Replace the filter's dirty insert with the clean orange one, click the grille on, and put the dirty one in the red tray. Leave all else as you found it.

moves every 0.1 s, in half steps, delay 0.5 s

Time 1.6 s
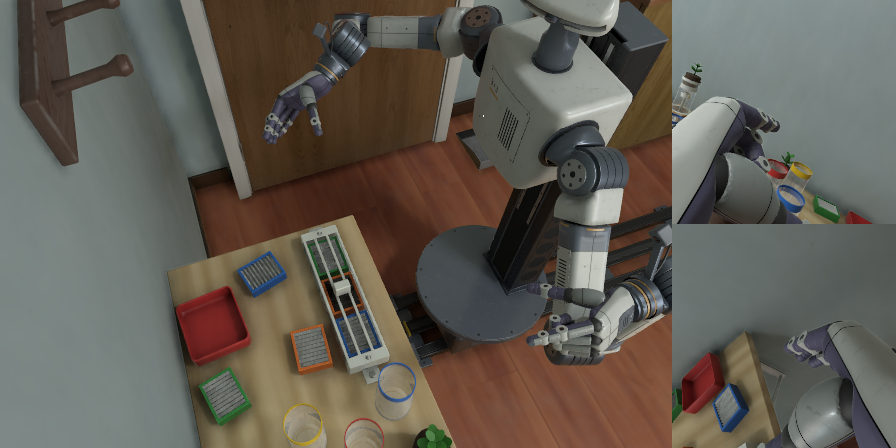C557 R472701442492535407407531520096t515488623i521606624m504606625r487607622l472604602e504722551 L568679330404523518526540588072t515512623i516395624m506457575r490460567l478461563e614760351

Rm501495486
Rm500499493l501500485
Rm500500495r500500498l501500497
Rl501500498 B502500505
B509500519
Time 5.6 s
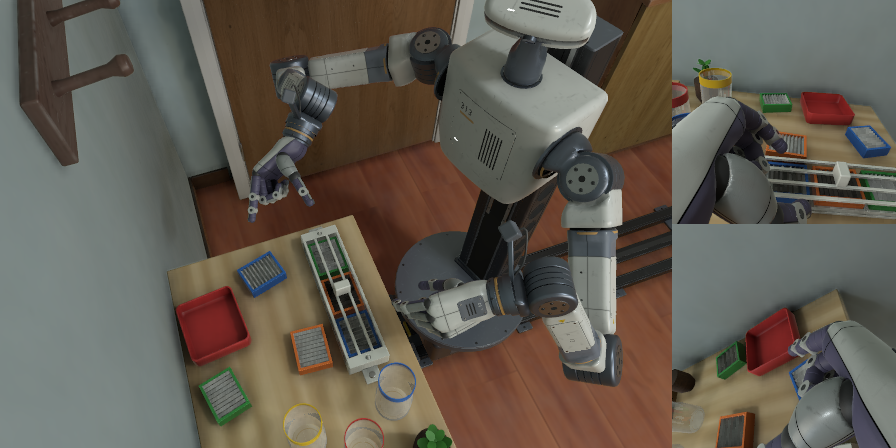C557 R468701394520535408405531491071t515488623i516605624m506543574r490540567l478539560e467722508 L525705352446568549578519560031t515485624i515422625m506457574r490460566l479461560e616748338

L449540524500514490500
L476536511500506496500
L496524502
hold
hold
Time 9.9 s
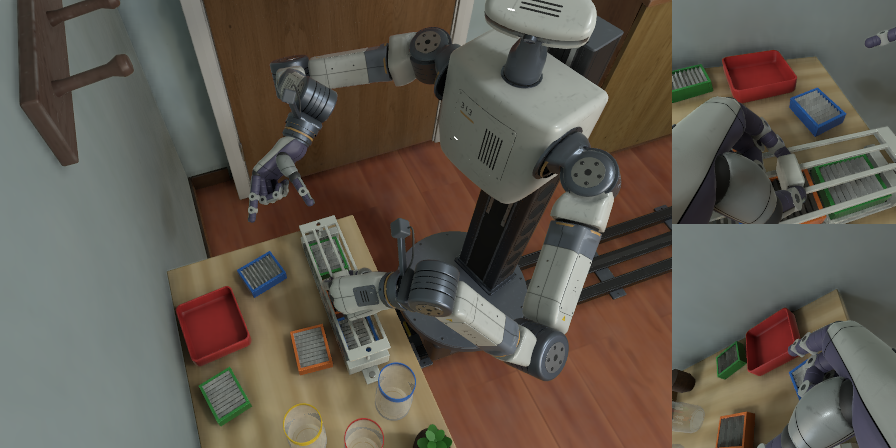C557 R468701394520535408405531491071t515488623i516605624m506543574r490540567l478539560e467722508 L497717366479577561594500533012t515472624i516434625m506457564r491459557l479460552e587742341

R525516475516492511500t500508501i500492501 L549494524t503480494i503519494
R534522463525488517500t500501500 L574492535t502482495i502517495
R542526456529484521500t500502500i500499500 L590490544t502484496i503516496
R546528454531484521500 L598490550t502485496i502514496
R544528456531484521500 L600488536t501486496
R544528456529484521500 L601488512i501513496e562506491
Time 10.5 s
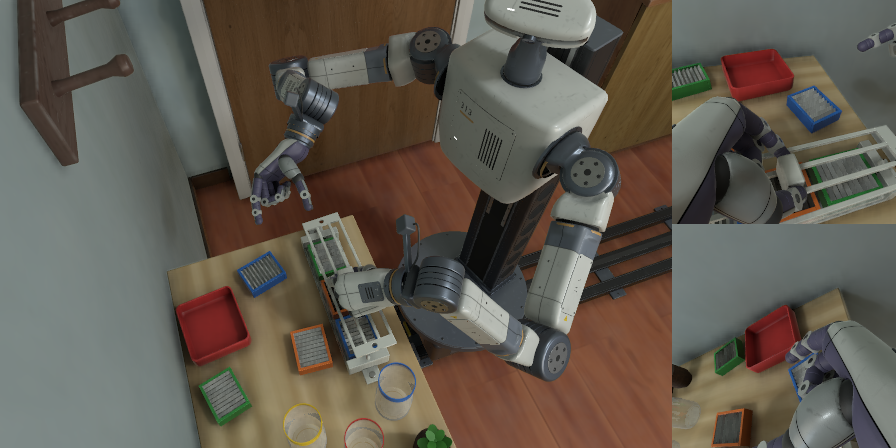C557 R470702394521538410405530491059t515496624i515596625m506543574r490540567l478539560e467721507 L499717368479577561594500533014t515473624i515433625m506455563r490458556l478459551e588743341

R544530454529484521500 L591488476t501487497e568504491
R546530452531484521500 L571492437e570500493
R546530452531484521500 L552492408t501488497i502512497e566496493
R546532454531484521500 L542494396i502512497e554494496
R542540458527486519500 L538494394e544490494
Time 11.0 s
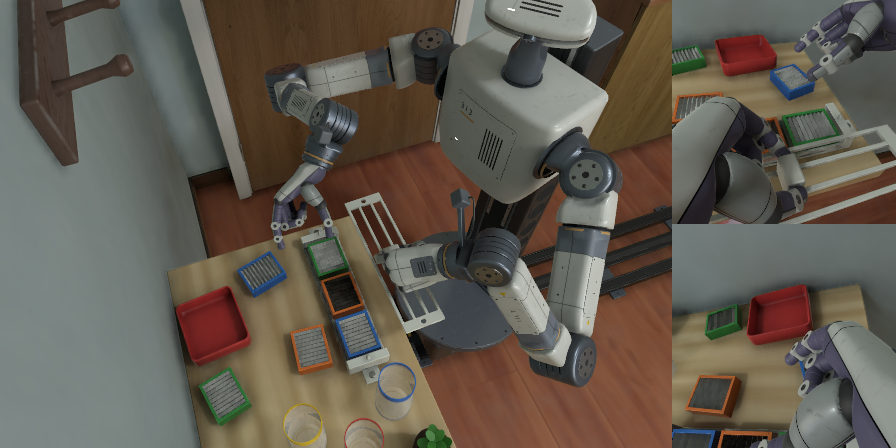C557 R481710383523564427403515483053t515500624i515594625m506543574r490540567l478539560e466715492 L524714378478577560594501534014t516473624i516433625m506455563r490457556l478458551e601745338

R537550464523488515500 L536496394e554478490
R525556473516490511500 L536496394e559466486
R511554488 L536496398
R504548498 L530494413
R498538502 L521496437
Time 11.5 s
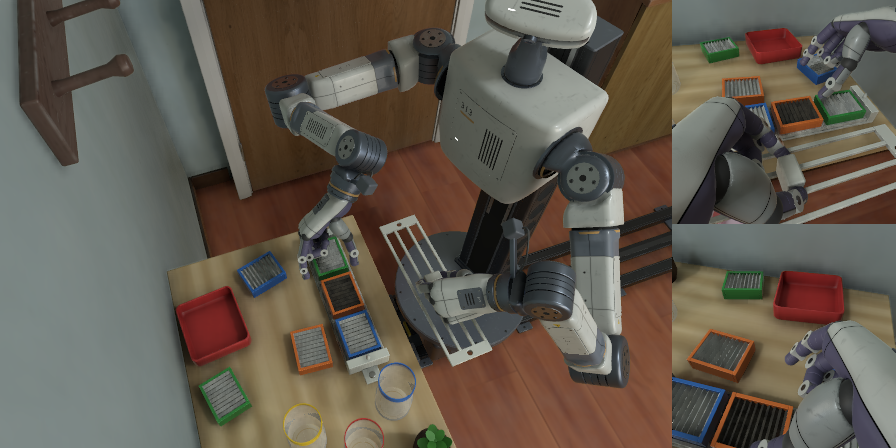C557 R491718373519583447404504473053t515500624i515594625m506543574r490540567l478539560e469708473 L538712362478577561594500533015t516473624i515433625m506455563r490457556l478458551e617746337

R498524502 L512498463
hold
L502500496
hold
hold
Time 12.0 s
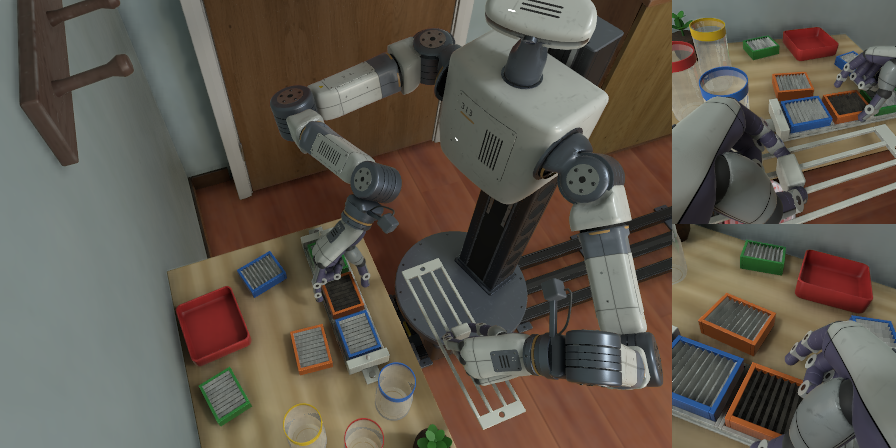C557 R497732368515590458406500467053t515500624i515594625m506543574r490540567l478539560e472710465 L548711335479576561594500533015t516473624i515433625m506455563r490457556l478458551e628740334

Rt500512500i500487500
hold
Rt500512500i500487500
Rt500499500i500499500
Rt500505500i501494500r500500499l501500499
Rt500511500i501488500m500500497r500500497l501500497
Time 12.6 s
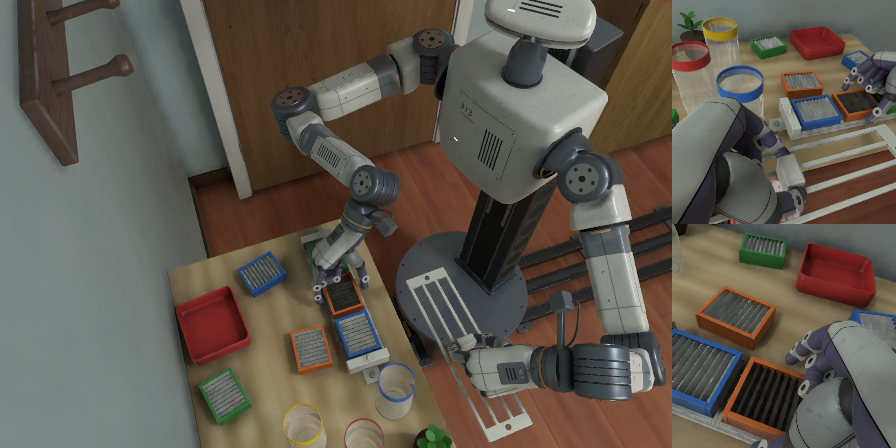C557 R496734368515590458406500467053t515500624i515594625m506543574r490540567l478539560e472712466 L549711332479577561594500533015t516473624i515433625m506455563r490457556l478458551e629738334

Rt501516499i502483499
Rm500500497r500500497
R500492500t501516498i501483498m500500497r500500497l501500497
R500476500m500500497
R498452498m500500497r500500497
R494426498500502500500t502516499m500500497r500500497l500500498 Lt500488497
R474428497502508500500
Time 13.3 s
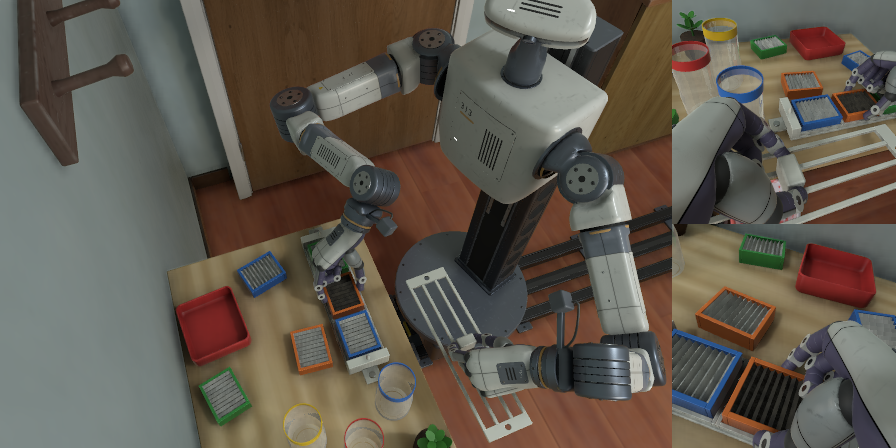C557 R496734368515590458406500467039t515509625i515583626m506543571r490540564l479539558e472712466 L549711332479577561594500533015t516473624i515433625m506455563r490457556l478458551e629738334

R443454486502516500500m500500497r500501497l500501498
R415478478500524500500
R401494474500528500500m500500497l500501498
R401500476500530500500e505496486
R401500476500530500500m500501498r500501499l500501499e509498484
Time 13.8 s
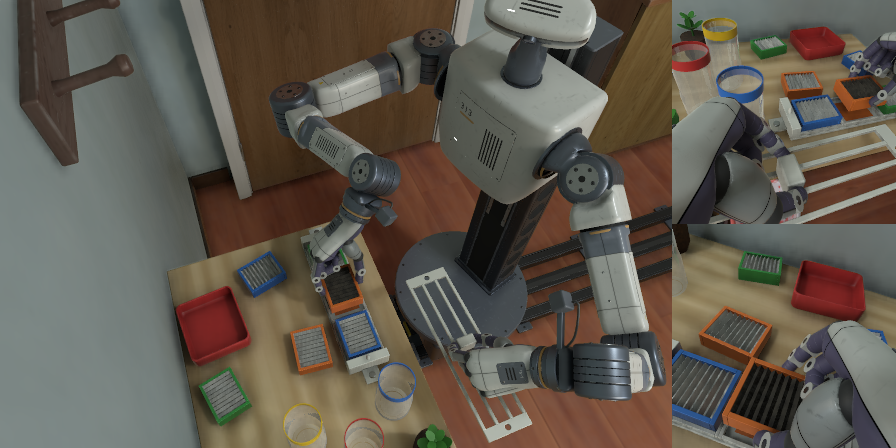C557 R496726367514590458405500467038t515509624i514582625m506544568r490539560l479539555e472707465 L549711332479577561594500533015t516473624i515433625m506455563r490457556l478458551e629738334

R401500476500530502500e513494475
R401500476500528502500
R401500474498528502500t500517498r499501499l500501499
R401500474498528502500
R405502476500528502500
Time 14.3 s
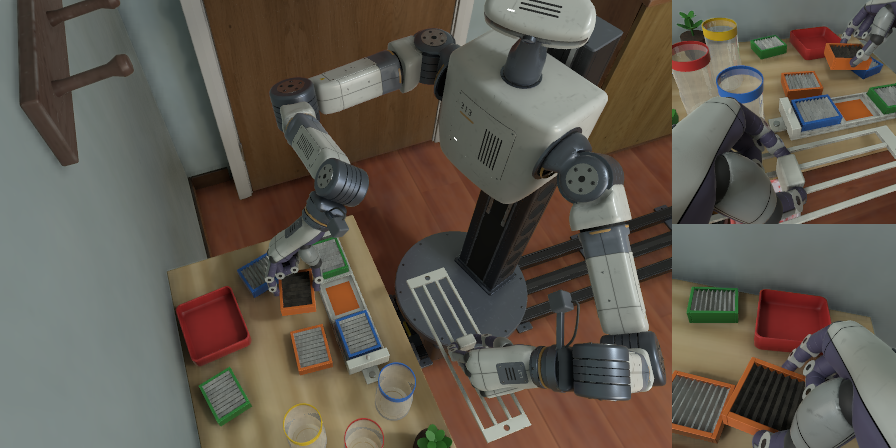C557 R473719362505590457401501489039t515509624i515582625m506544563r490540557l478540552e473701462 L549711332479577561594500533015t515473624i515433625m506455563r490457556l478458551e629738334

R411506478500526500500t500516499r500502499
R433516483500520500500
R464528490498512502500
R488526497
hold
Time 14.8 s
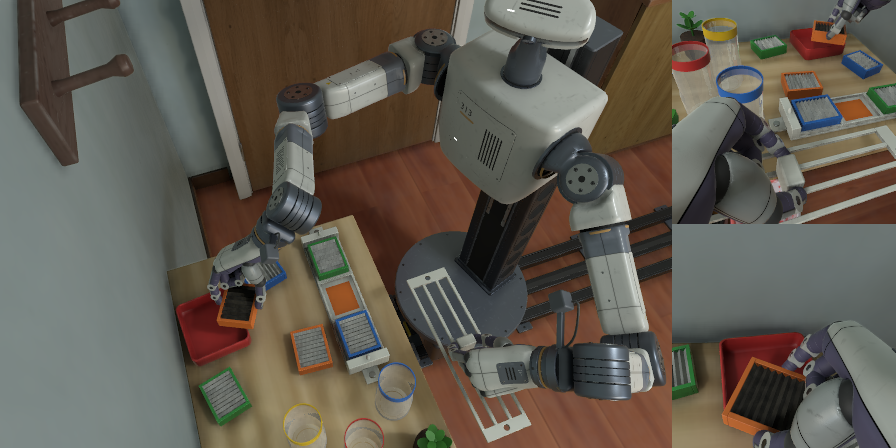C557 R447719356494590457401500514039t515509624i515582625m506545563r490542556l478542551e477698455 L549711332479577561594500533015t515473624i515433625m506455563r490457556l478458551e629738334

hold
hold
hold
hold
R500516498
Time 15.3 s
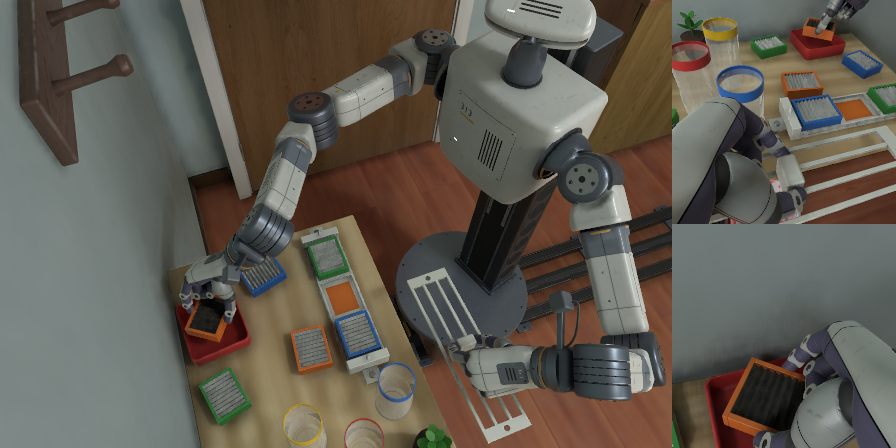C557 R435724353489590458403500526039t515509624i515582625m506545563r490543555l478542551e483698447 L549711332479577561594500533015t515473624i515433625m506455563r490457556l478458551e629738334

R500532498
R500542498
R498540498
R500534500
R500524500
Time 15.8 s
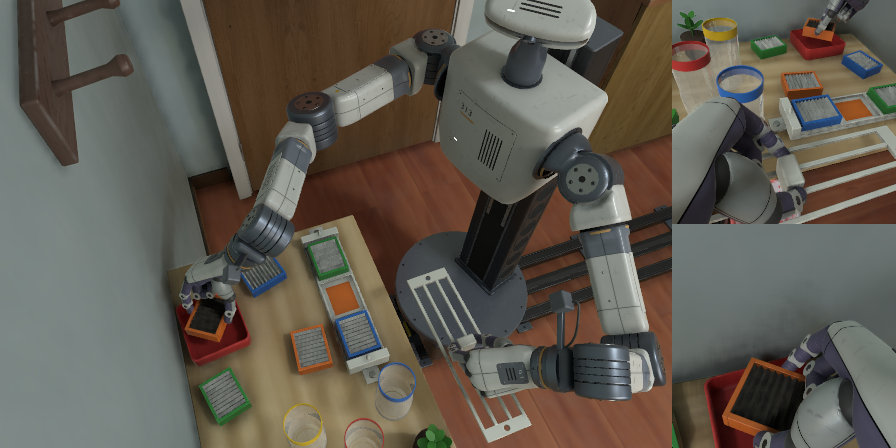C557 R435724353489590457403500526039t514509624i515582625m506545563r490543555l478542551e483698447 L549711332479577561594500533015t515473624i515433625m506455563r490457556l478458551e629738334

R500512500
R500506500
hold
hold
R500502500t501513499i501488499
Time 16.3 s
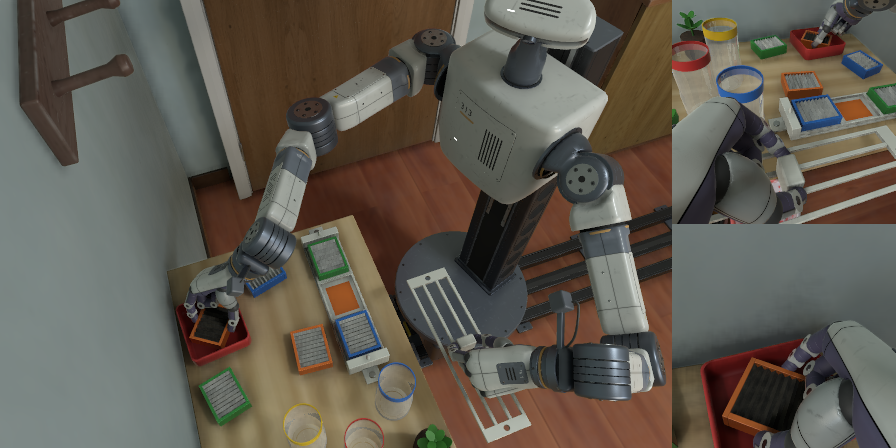C557 R435733352489590457403500526039t514509624i515582625m506545563r490543555l478542551e482702447 L549711332479577561594500533015t515473624i515433625m506455563r490457556l478458551e629738334

R500500500t500504500i500496500
Rt500499500i500501500
R500498500t500497500i500503500
R500490500t500495500i500505500
R500478500t500492500i500509500m500499505r500498504l501498504
R500460500t500495500i500507500m500498507l500499503
R504446498500498500500t500498500m500499509r500498507l501498506
R528438493500492500500m500500506
R555442486502482500500m500501504r500500503l500499502e500482502
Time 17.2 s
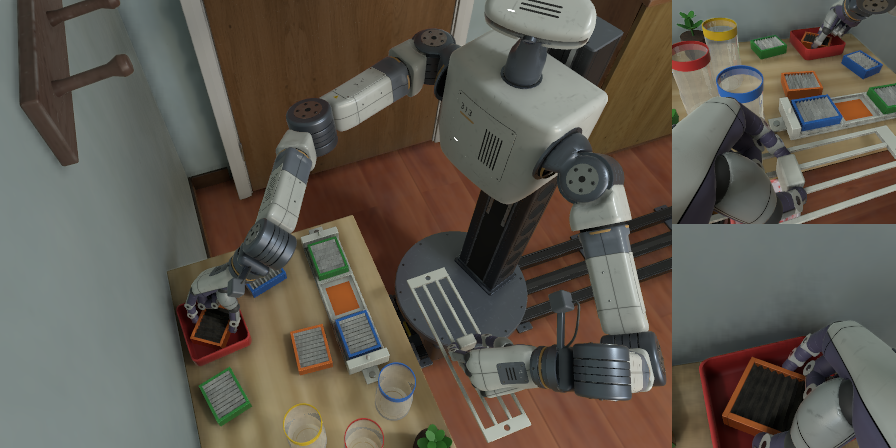C557 R435734352489590457403500526042t515507624i515584625m506545563r490543555l478542551e482703447 L549711332479577561594500533015t515473624i515433625m506455563r490457556l478458551e629738334

R583462479502474500500m500501503r500500502l500500502
R599486474500468500500m500500502r500499503
R609500471500464500500
R609502471500464500500r500500502l501500502
R611500471500464498500r500500501
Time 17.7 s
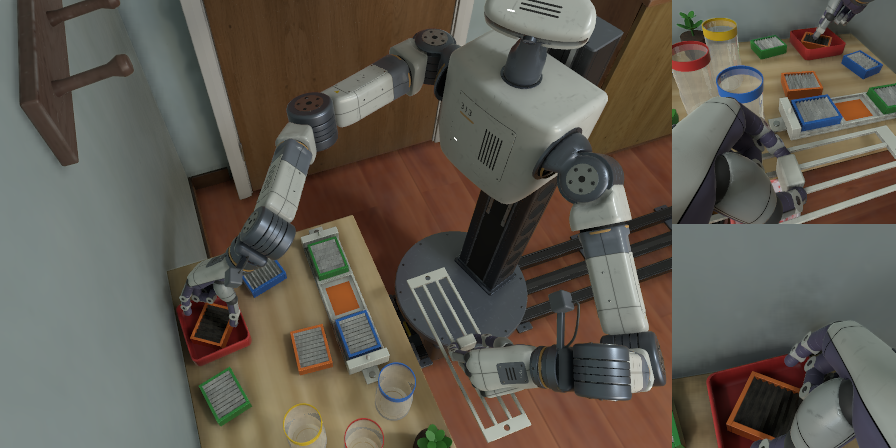C557 R436726352489590457403500525051t515501624i515592625m506543571r490541561l478540555e483698447 L549711332479577561594500533015t515473624i515433625m506455563r490457556l478458551e629738334

R607504474500466498500
R589518478500472500500
R563534483500480500500
R532544491500488500500e502532498
R510542496
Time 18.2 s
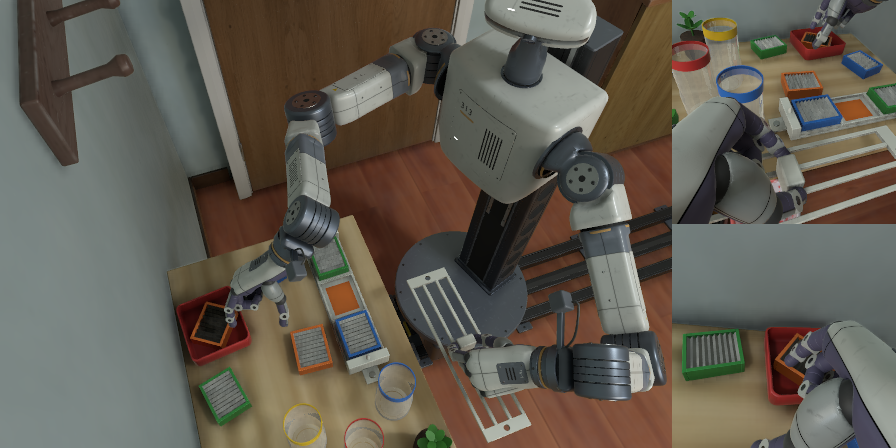C557 R462719345501590457400500497051t514501624i515592625m506543574r490540566l478539558e482698448 L549711332479577561594500533015t515473624i515433625m506455563r490457556l478458551e629738334

R500526500
R498510502
hold
hold
R494512498t501499500i501501500
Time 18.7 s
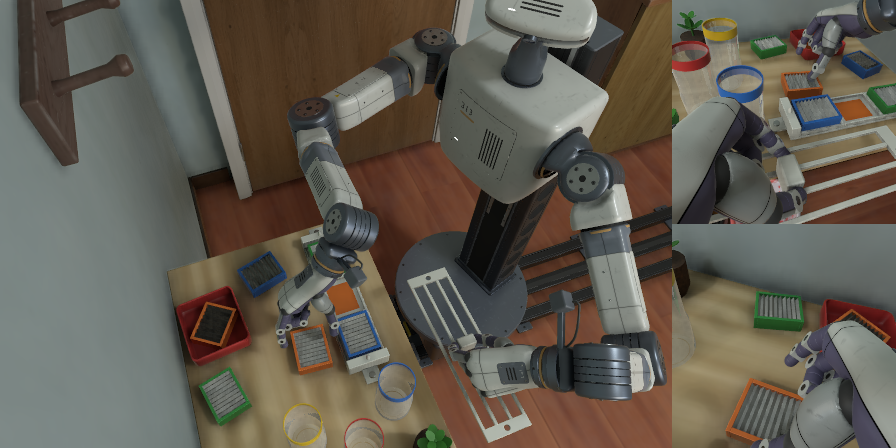C557 R482725340510590458403500475051t514501624i515592625m506543574r490540566l479539560e483702446 L549711332479577561594500533015t515473624i515433625m506455563r490457556l478458551e629738334

R488524498
R490530498i500501500
R494524500
R496518500
R494512498
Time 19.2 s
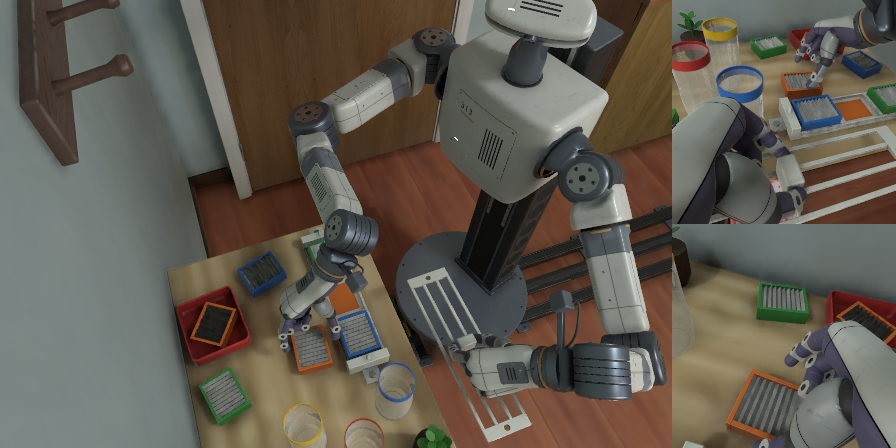C557 R482728341511590458403500475051t514501624i515592625m506543574r490540566l479539560e483705447 L549711332479577561594500533015t515473624i515433625m506455563r490457556l478458551e629738334

R492510496
R492508496
R494504498
hold
hold
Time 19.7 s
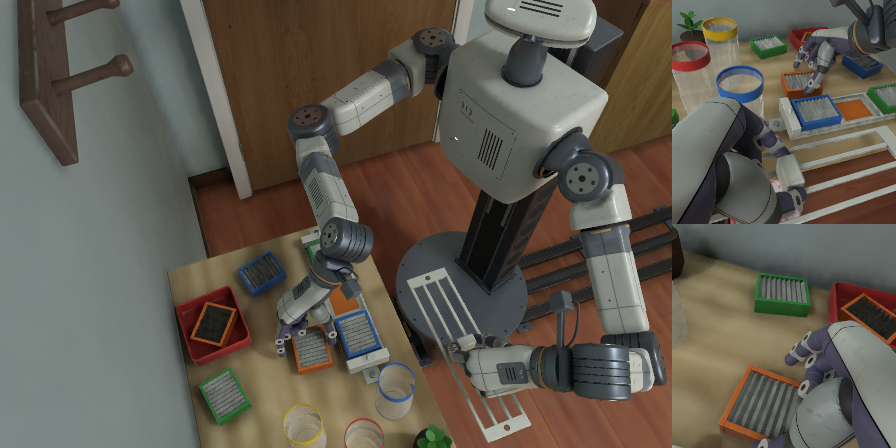C557 R480734340511590458403500475052t515501624i515593625m506543574r490540566l479539560e482708447 L549711332479577561594500533015t515473624i515433625m506455563r490457556l478458551e629738334

Rt499506500i500494500
Rt499512500i500488500
Rt500512500i500488500
Rt500511500i500489500
Rt501501500i501497500
Rt500509500i501490500m500500498r500500498l500500498
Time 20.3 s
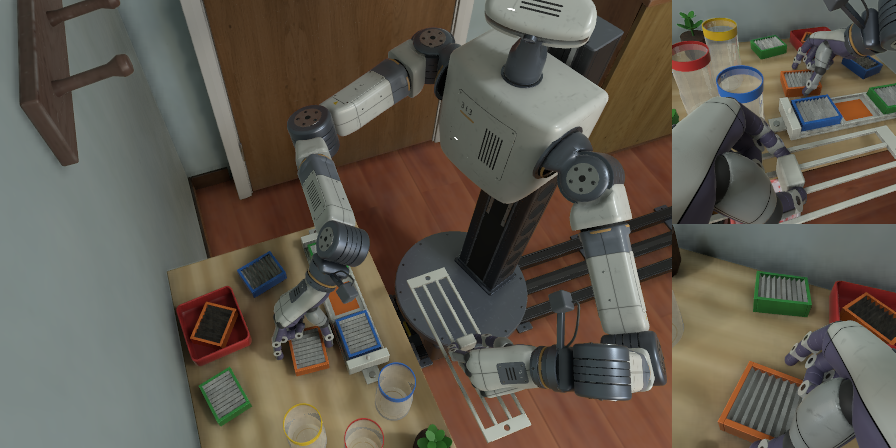C557 R479736340511590458403500475053t515500624i515593625m506543574r490540566l479539560e482708447 L549711332479577561594500533015t515473624i515433625m506455563r490457556l478458551e629738334

Rt501516499i502484499m500500497r500500497
Rt501519498i502482498m500500497l501500497
R500498500t501520498i501481498m500500497r500500497
R500486500t501520498m500500497r500500497l501501498
R500466500m500500497l500500498
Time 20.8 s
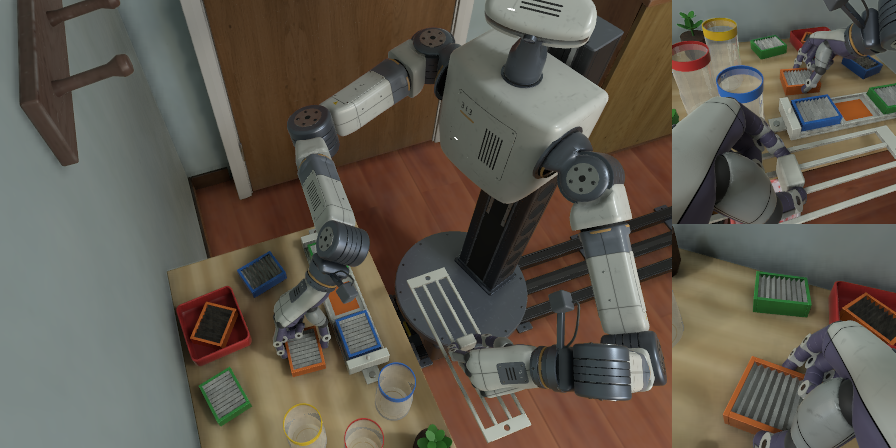C557 R479736340511590458403500475039t515509624i515584625m506543574r490540566l479539560e482708447 L549711332479577561594500533015t515473624i515433625m506455563r490457556l478458551e629738334

R502444502m500500497r500500497l500500498
R504430508
R517434527500498498500m500500497r500501497l500501498
R532450553500496498500e475488533
R545472574500492500500m500500497r500501498l500501498e466504547
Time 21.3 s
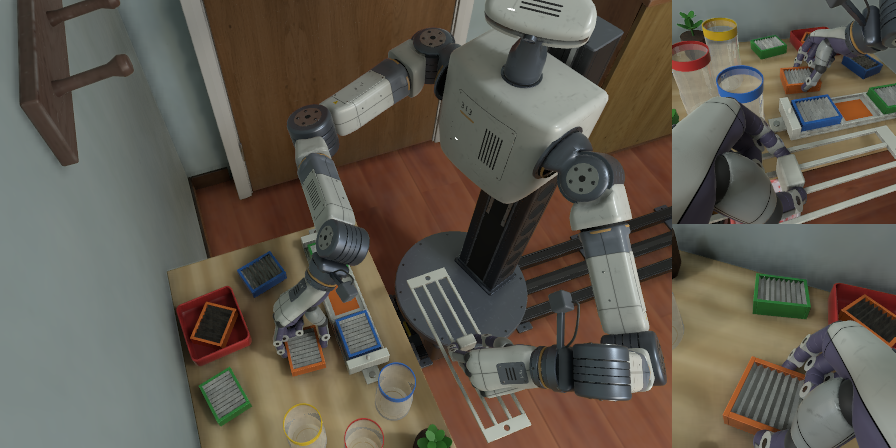C557 R479734340511590458403500475038t515510625i515583626m506543569r490540562l479540556e482708447 L549711332479577561594500533015t515473624i515433625m506455563r490457556l478458551e629738334

R552490584500492500500e468514551
R556500584502492500500m500501498r500501498l500501498e468512553
R555506582502492500500e474514547
R543520564502494500500e480516539
R528536545502496498500m500501499r499501499
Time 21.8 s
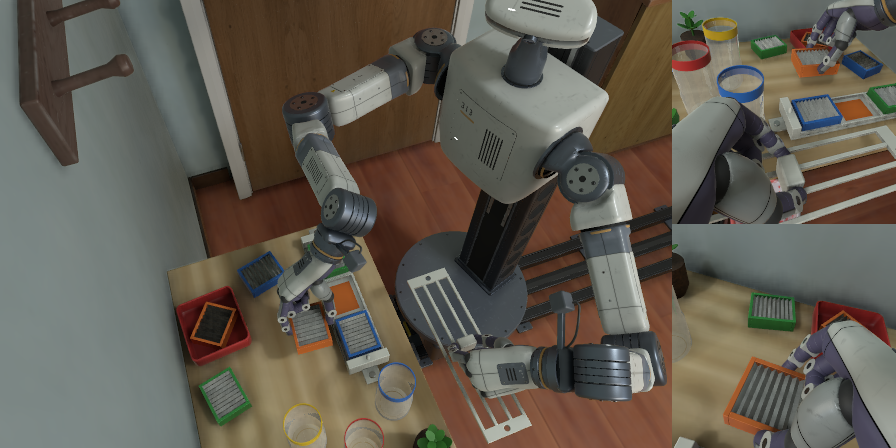C557 R483719347512590458404500473038t515510625i514583626m506543565r490541558l479541553e480701450 L549711332479577561594500533015t515473624i515433625m506455563r490457556l478458551e629738334

R515542523
R504536508500498500500 Lt501487497i502511498
R502524500500498500500
hold
hold
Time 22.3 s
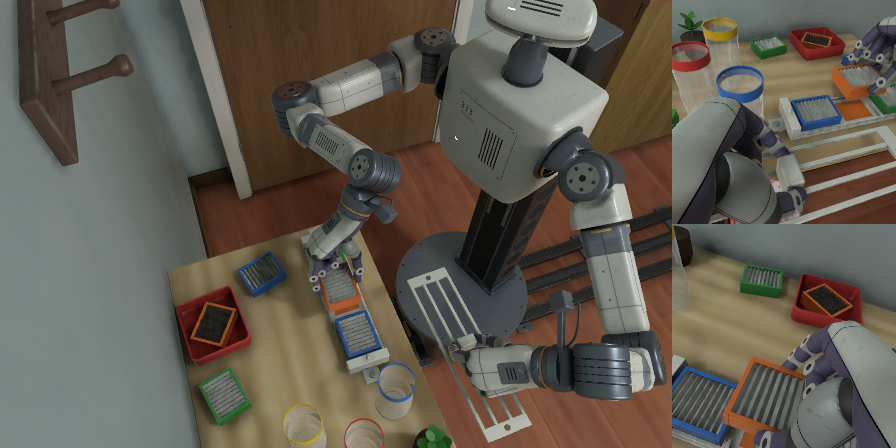C557 R496721366514590459405499467039t515510625i514583626m506544563r490542556l478542551e473704462 L549711332479577561594500533015t515473624i515433625m506455563r490457556l478458551e629738334

hold
R498510498500502500500
R498520498500504500500
R498528498
R500526500
R500524500498500500500
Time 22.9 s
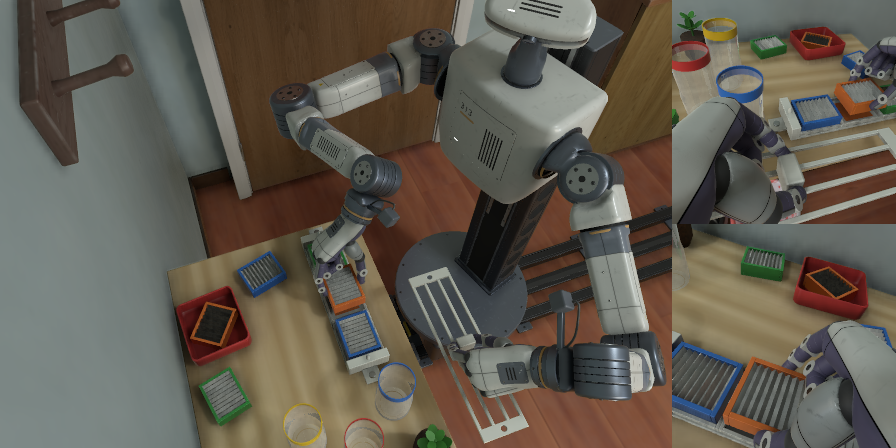C557 R497727368515590459406500466039t515510625i514583626m506545562r490542556l478542551e472708465 L549711332479577561594500533014t515473624i516432626m506455563r490457556l478458551e629738334

R500522500
R500522500
R500524500
R500522498
hold
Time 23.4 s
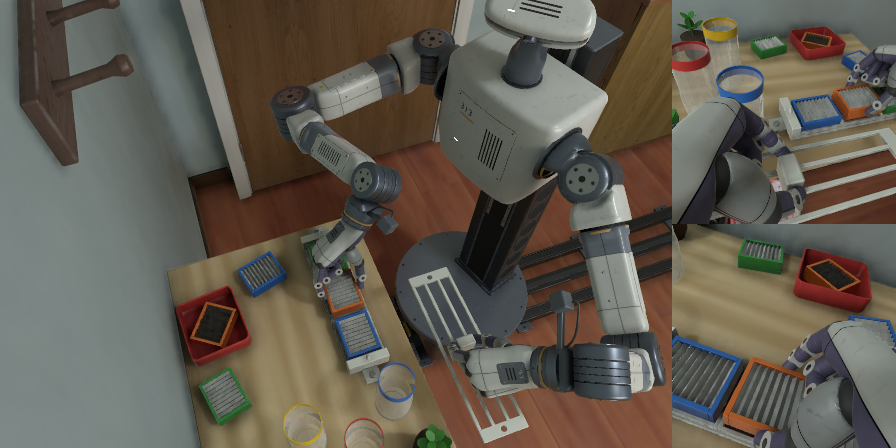C557 R497731368514590459405500468039t515510625i514583626m506545562r490542556l478542551e472710465 L549711332479577561594500533014t515473624i516432626m506455563r490457556l478458551e629738334

R500508498
R500500498
R500500498t499519498r500501500
R500500498
hold
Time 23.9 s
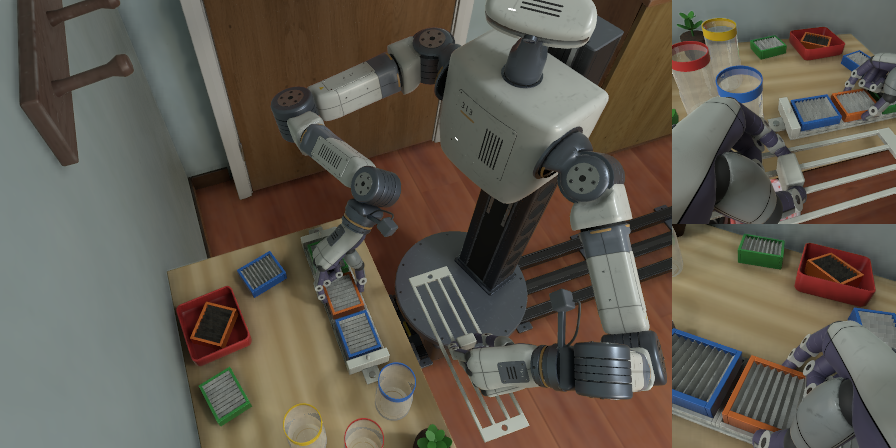C557 R497735368514589457405499468039t516510625i515583626m506545562r490542556l478542551e472712466 L549711332479577561594500533014t515473624i516432626m506455563r490457556l478458551e629738334

hold
R500500500t500515499i502485499
Rt500505500i501495500
Rt500499500i500501500
R500498500t500497500i500503500 Lt502488497i501513497
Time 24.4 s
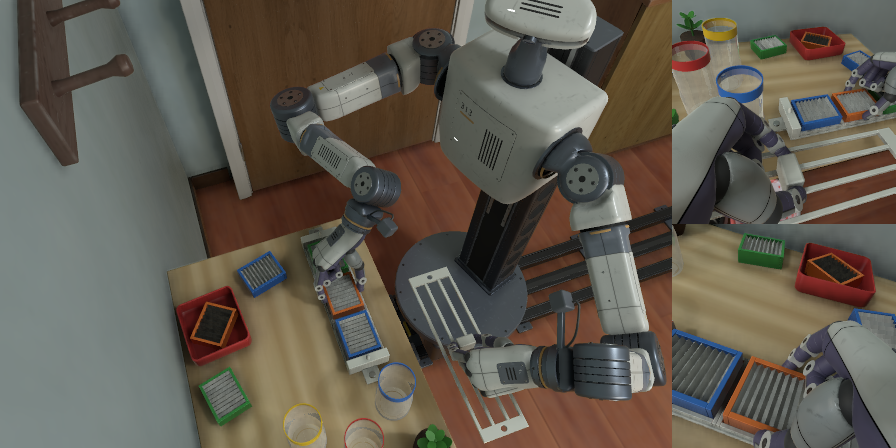C557 R497734368514590458405500468039t515510625i515583626m506545562r490543556l478542551e472712466 L549711332479577561594500533014t515473624i516432626m506455563r490457556l478458551e629738334

R500496500t500495500i500505500
R500490500t500491500i500509500m500499505r500498503l500498504
R500482500t500494500i500507500m500498507r500498506l500499503
R500472500m500499508r500499505l501498506 L498500504
R502454508m500500507r500500503l501499504 L493500518
R505438522496500498500m500500505r500500502l500500503e496478506 L486502539
R508428546492500496500r500500502l500500502 L477502569
R511430568488500497500r500500502l500500502 L468504593
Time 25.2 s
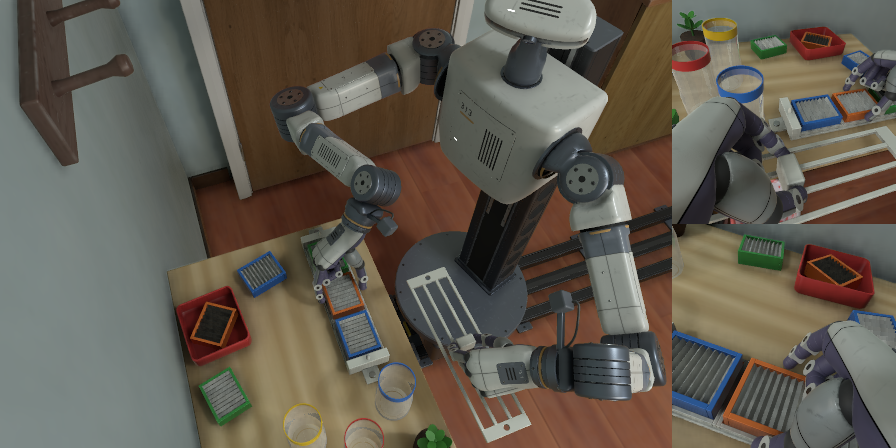C557 R497733368514590458405500468050t515502625i515591626m506544565r490542558l478541553e472711465 L549711332479577561594500533015t516473624i515432626m506455563r490457556l478458551e629738334

R513432580486500497500r500500502 L462504608500500502500
R515434581486498495500r500500502 L463504610e468518505
R515436577488498495500l501500501 L463506610502498502500e458516504
R513440572488498495500r500499501 L461506610e450512502
R510452556492500496500r500499501 L454506602e438506501
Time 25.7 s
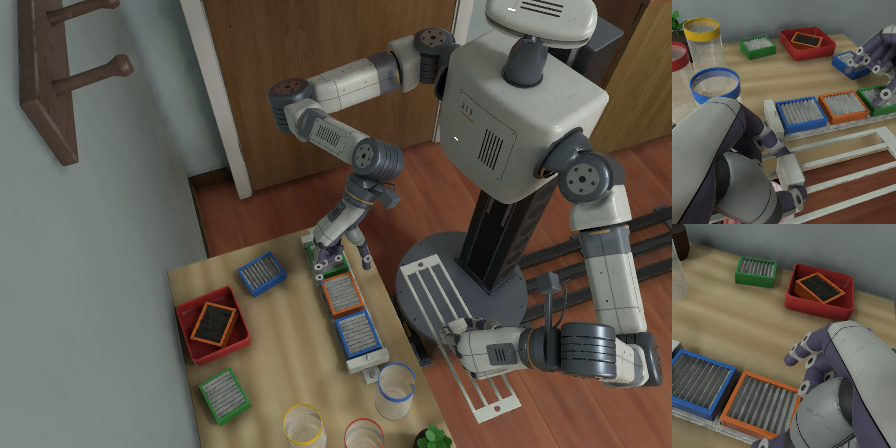C557 R498719374515588455405500468052t515501625i515593626m506543574r490541563l478540558e471706467 L546712342479577561594500533014t516473624i515432626m506455563r490457556l478458551e628740334

R508468538494500496500e493480532 L444504588500500502500e426502503
R503486518e497480522 L426506551
Re498492510 L412508510
R500500498 L409508476
L412508460
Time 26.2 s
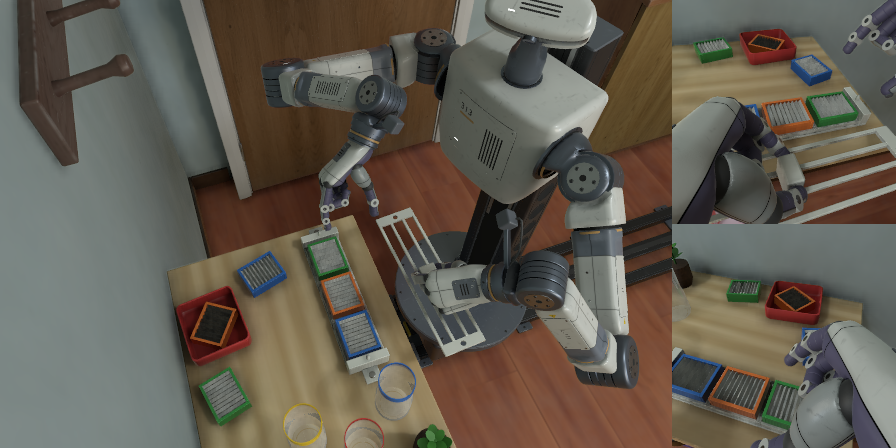C557 R502703393519581445406500467052t515501625i515593626m506543574r490541565l479539560e466702481 L536713370477576561594501534014t516473624i515432626m506455563r490457556l478458551e619744335

L416506453
L418508455
L428516461
L445526468t500488497i502513496
L469530479
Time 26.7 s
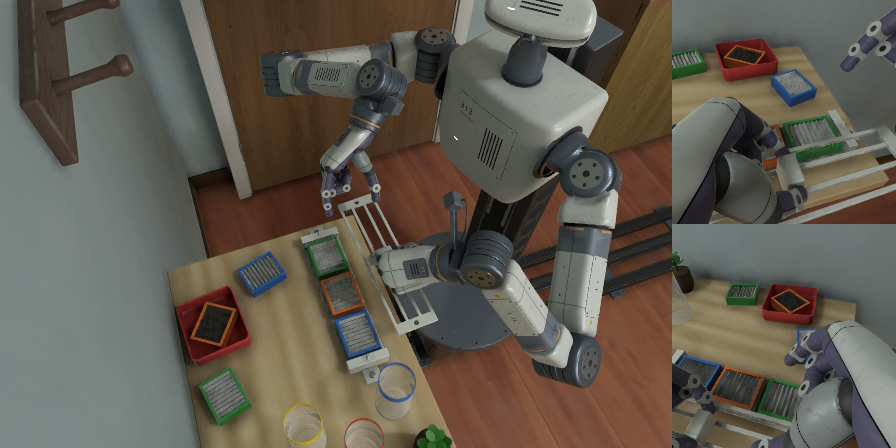C557 R502700396520580443406500467052t515501625i515593626m506543574r490540566l479539560e465699485 L515715376477576561594501534014t516473624i515432626m506455563r490457556l478458551e601743337

L490530492
L500526498
L502518500
L500510500
hold
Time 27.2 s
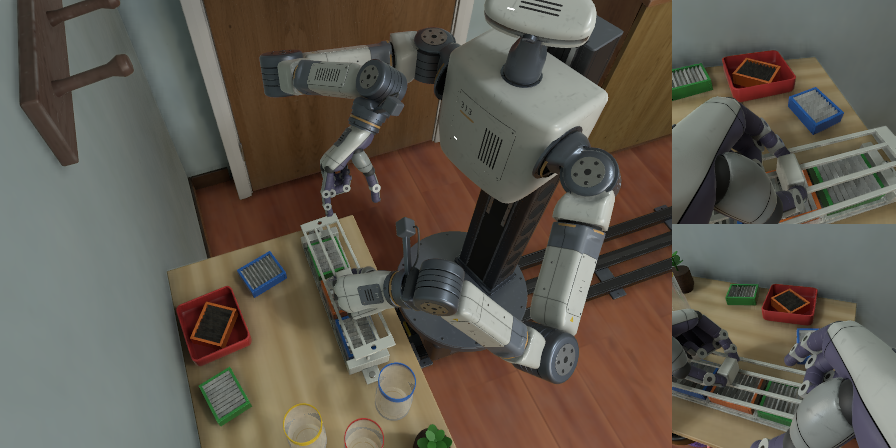C557 R502700396520580443406500467052t515501625i515593626m506543574r490540566l479539560e465699485 L498719367477576561594501534014t516473624i515433625m506455563r490457556l478458551e591741339

hold
hold
L500504500500502500500
L500508500500504502500
L498512500502504502500
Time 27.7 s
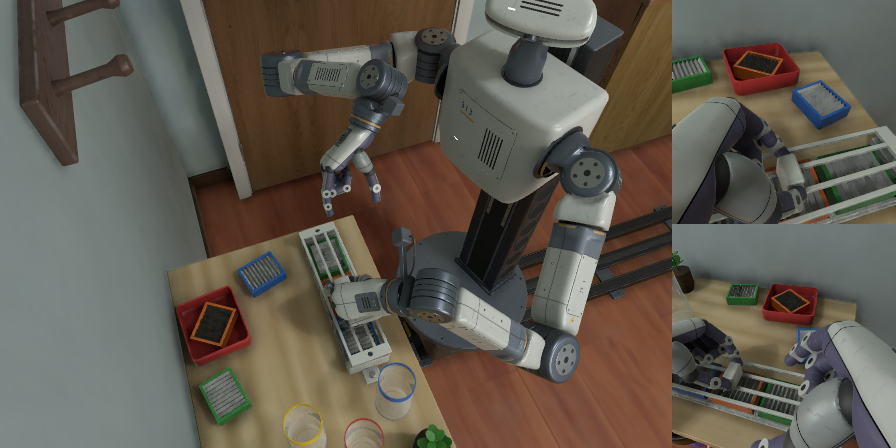C557 R502700396520580443406500467052t515501625i515593626m506543574r490540566l479539560e465699485 L497724366477576561594501534015t515473624i515433625m506455563r490457556l478458551e592744340

L500512500
L500512500
L500512500
hold
L500504500
Li502511497
hold
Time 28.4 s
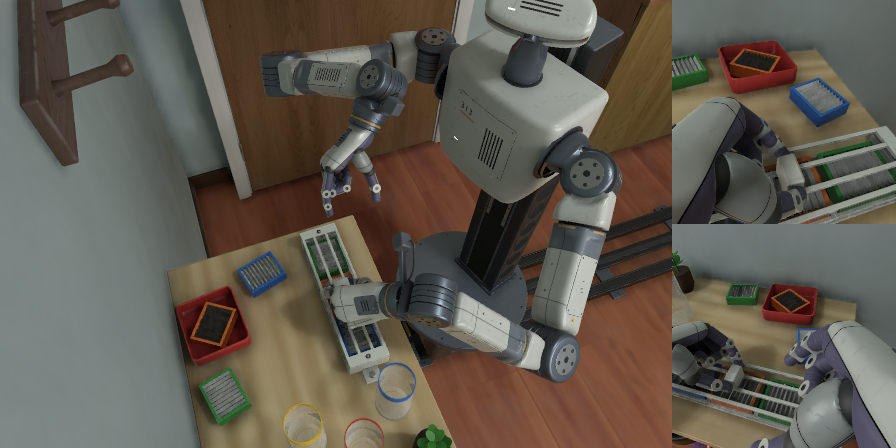C557 R502700396520580443406500467052t515501625i515593626m506543574r490540566l479539560e465699485 L497726366477575562595502532015t515473624i515433625m506455563r490457556l478458551e593746341

Lt500491498i501509498
Lt500497499i500503499
L500504500t500501500i500499500
Lt500503500i500497500
Lt500505500i500495500
L498500500t500508500i500494500m500501505r500502503l501502502
L498496500498500498500t500505500i500496500m500502507r500501503l501503503
L500484502488500495500m500502507r500502507l501502506
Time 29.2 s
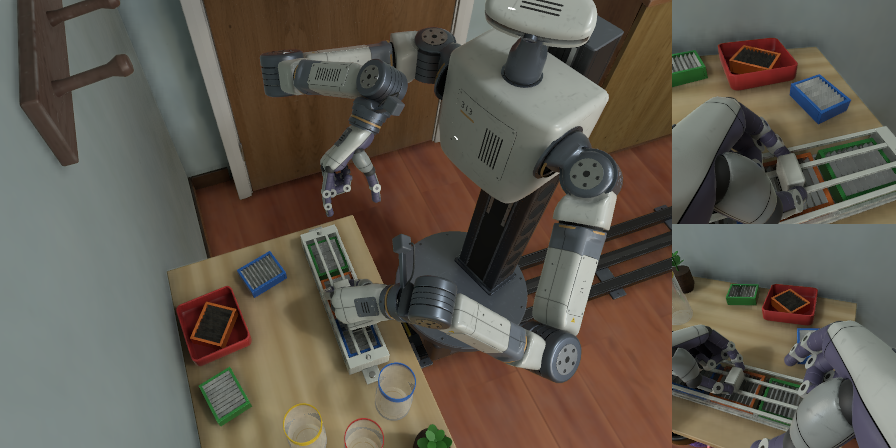C557 R502700396520580443406500467052t515501625i515593626m506543574r490540566l479539560e465699485 L497727366477575562595502532016t515473624i515432625m506455563r490457556l478458551e594747341

L500472502478500491500m500500506r500501504
L496462502474500491500m500500505r500500502l500500503
L490462502474498489500r500500502l500500502
L480472499472498489500l500500502
L470486493472498489500
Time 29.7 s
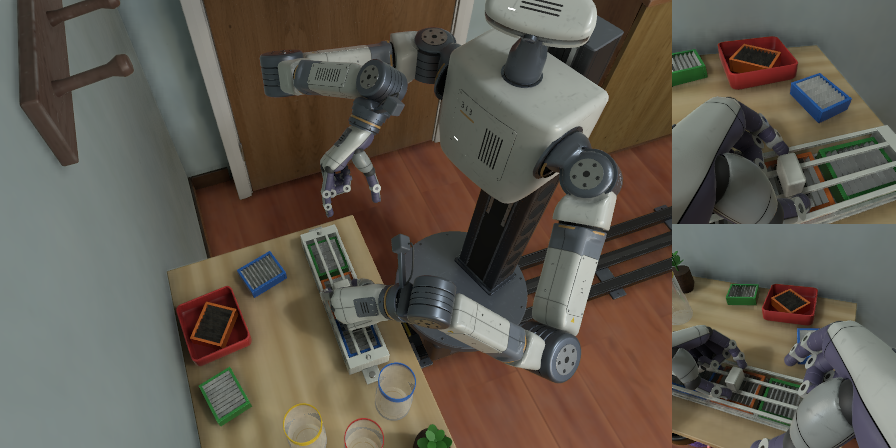C557 R502700396520580443406500467052t515501625i515593626m506543574r490540566l479539560e465699485 L497727366478576561595502532025t516480624i515426625m506456567r490458558l479460553e594746341

L470498491474500489500r500500502
L476504495476500489500l501500501
L488510498484500493500
L496516500492500498500r500501501
L500522498
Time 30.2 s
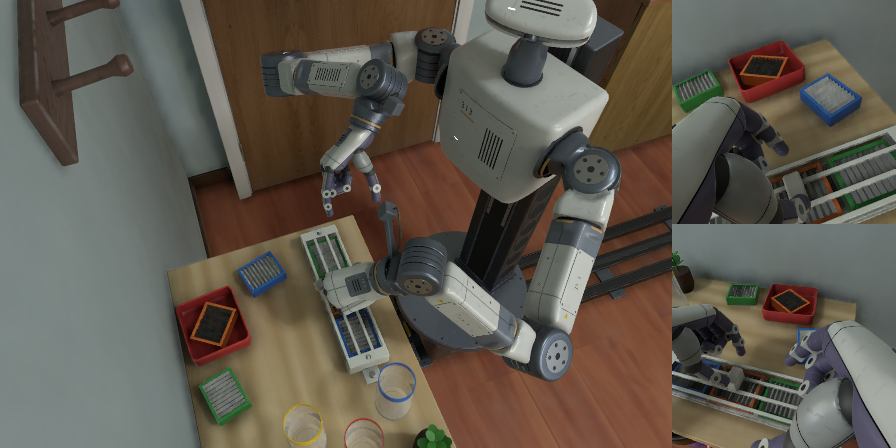C557 R502700396520580443406500467052t515501625i515593626m506543574r490540566l479539560e465699485 L495720366485590541594501533025t515481624i515425625m506457574r490459564l478461558e585735338

R500500500 L500524498
L500534500t499500500
L498542500t498501501
L496542500t497501501
Lt496502501
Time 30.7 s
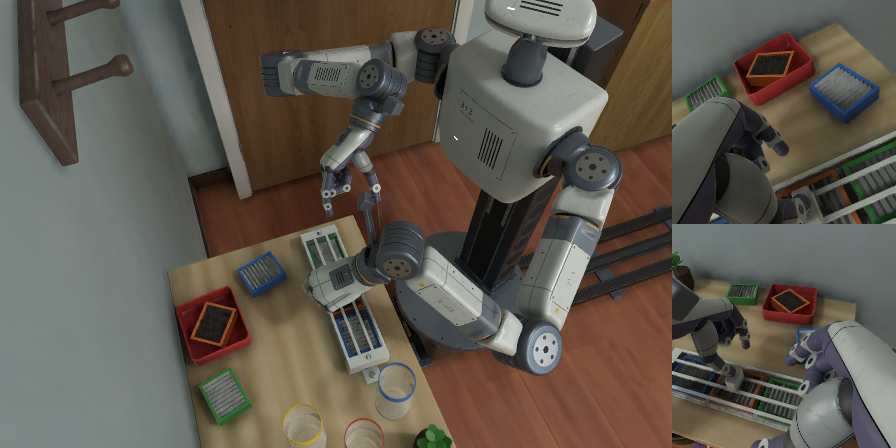C557 R502700396520580443406500467052t515501625i515593626m506543574r490540566l479539560e465699485 L491722364490596527594500533025t516481624i515425625m506457574r490459566l479461560e579729338

Lt495503501
Lt494504502
L494538500t493512502i500493500
L494526502t493516501i500490500
L494508502t492519500
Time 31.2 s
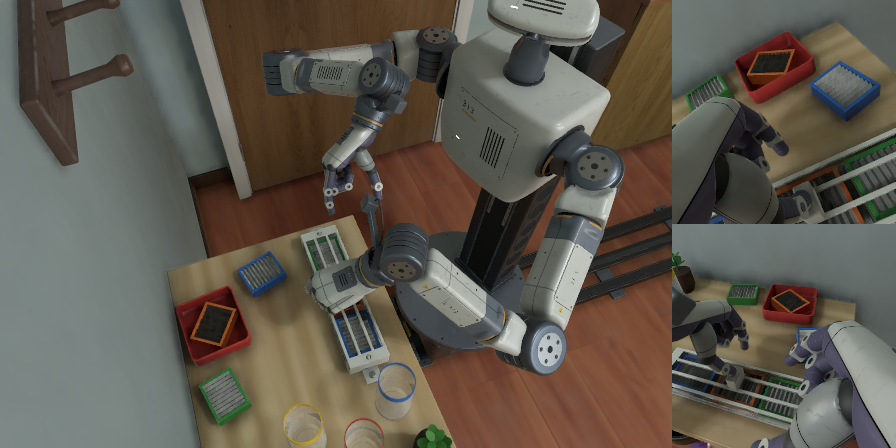C557 R503699397520580443406500467052t515501625i515593626m506543574r490540566l479539560e465699486 L492723364490596527594500533023t518479623i515425625m506457574r490460566l479461560e580730338

L496484502t492520500i500496500
L504458502500500502500t492520499
L524436497508500506500t499505500
L544434490516500507500t504495500
L565450483524498511500t505491500
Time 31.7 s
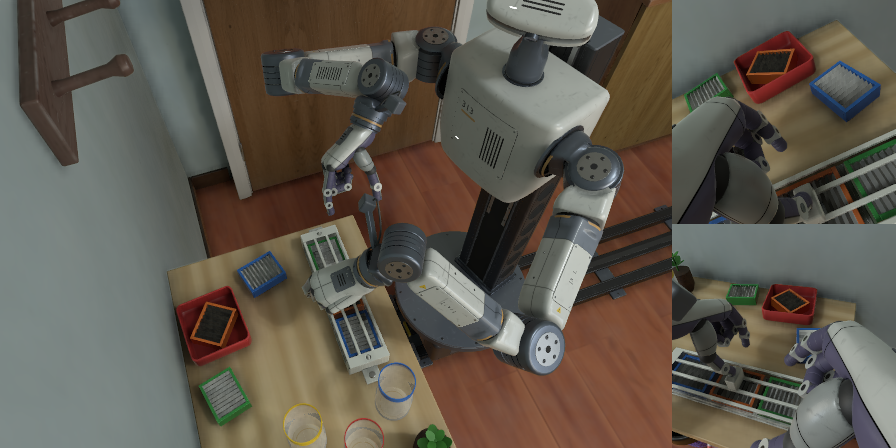C557 R503699397520580443406500467052t515501625i515593626m506543574r490540566l479539560e465699486 L491722364491596528594499533027t518480624i515420625m506457574r490460566l479461560e579729338

L577468479528500511500t504493500
L581478479530500511500
L575480481530500509500
L556486488522500507500t500499500
L536490493514502505500
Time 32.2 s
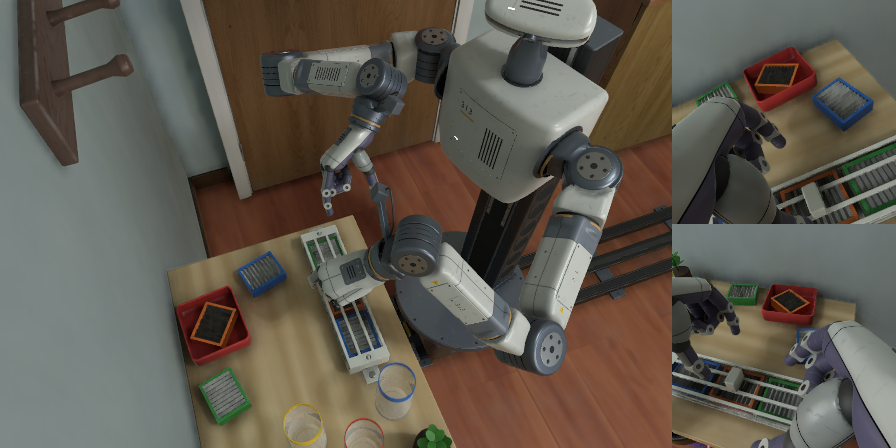C557 R502699397520580443406500467052t515501625i515593626m506543574r490540566l479539560e465699485 L496710363488593534594500533045t512496624i515416625m506457574r490460566l479461560e579725337

L516496495508502502500
hold
hold
hold
hold
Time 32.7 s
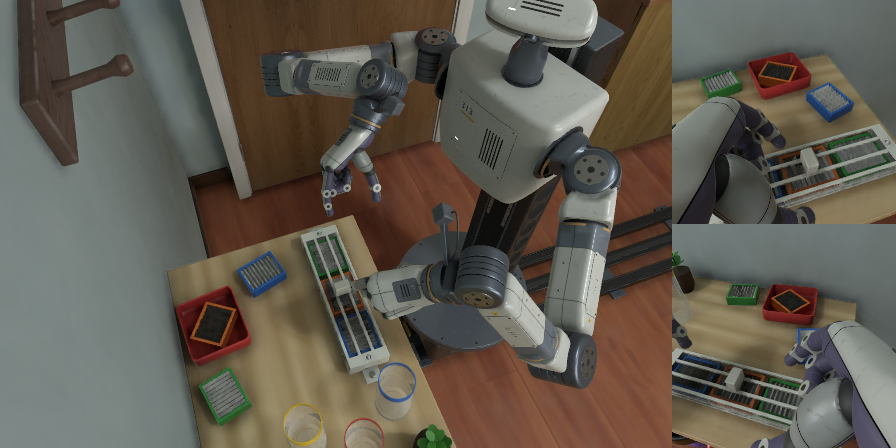C557 R502699396520580443406500467052t515501625i515593626m506543574r490540566l479539560e465699486 L514705360480581555594500534040t515491624i515416625m506457574r490460566l479461560e595732333

hold
L500500500
hold
hold
hold
